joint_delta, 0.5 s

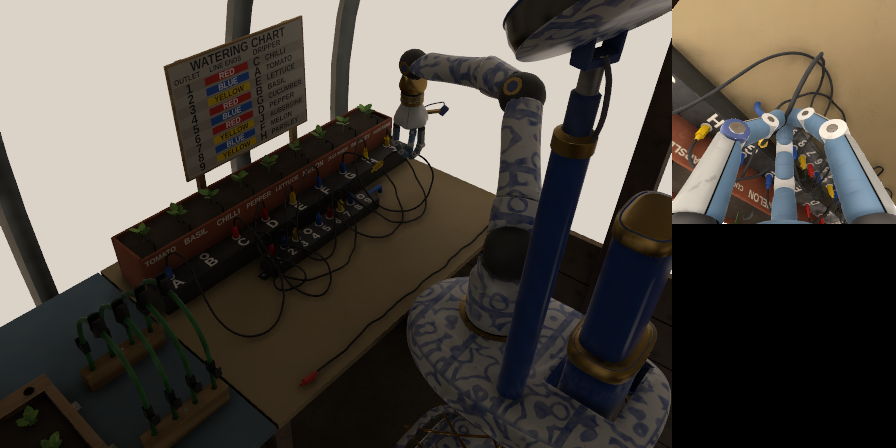R joints 64 50 61 76 -43 79 -119, 522 -281 163, -1 0 -100, -42 91 0, 0, tips 0 -6 147, 8 6 148, -7 5 147. Torso joints 490. Base. Camera -322 887 1037, 55 -57 -62, -73 -68 -1

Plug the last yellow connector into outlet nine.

R500500500500500500500501t500512494i483489489m515491490 B500500500
